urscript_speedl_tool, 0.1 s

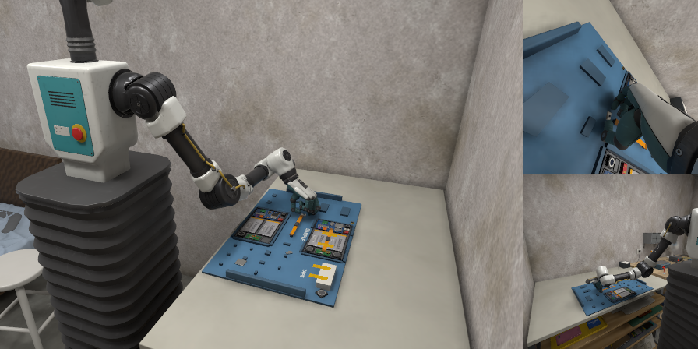R 154 672 1152, -7 98 -20, 94 0 -35, 12, tips 17 28 107, 17 67 108, 6 44 74, -10 40 66, -22 39 60. Base. Camera 682, 0 40 91, 100 0 0

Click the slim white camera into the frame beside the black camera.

speedl(in_tool([0.000, 0.000, 0.000, 0.00, 0.00, 0.00]), a=5)
rq_move(222)
set_thumb([0.000, 0.000, 0.000])
set_index([0.000, 0.000, 0.000])
set_middle([0.000, 0.000, 0.000])
set_ring([0.000, 0.000, 0.000])
set_little([0.000, 0.000, 0.000])
set_base([0.000, 0.000, 0.00])
